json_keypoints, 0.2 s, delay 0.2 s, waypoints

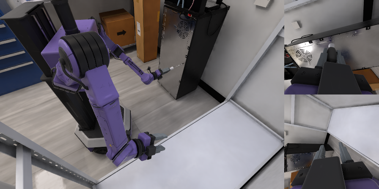R 440 -445 720, 81 31 -50, -21 -64 -74, 47. L 602 244 548, 89 46 0, -19 37 -91, 29. Base. Camera 354 -671 1312, 2 65 -76, 100 -6 -3
{"right": {"points": [343.7, -482.0, 780.2, 447.5, -423.1, 744.4, 433.3, -466.1, 695.1]}, "left": {"points": [495.6, 188.9, 548.1, 597.4, 253.2, 525.4, 606.9, 235.1, 570.2]}, "base": [0.0, 0.0, 0.000]}

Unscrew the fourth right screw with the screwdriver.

{"right": {"points": [343.9, -481.9, 781.0, 447.4, -423.1, 744.4, 433.0, -466.2, 695.3]}, "left": {"points": [495.0, 188.4, 547.5, 593.2, 259.9, 540.7, 610.0, 227.1, 555.5]}, "base": [-0.1, 0.1, 0.000]}
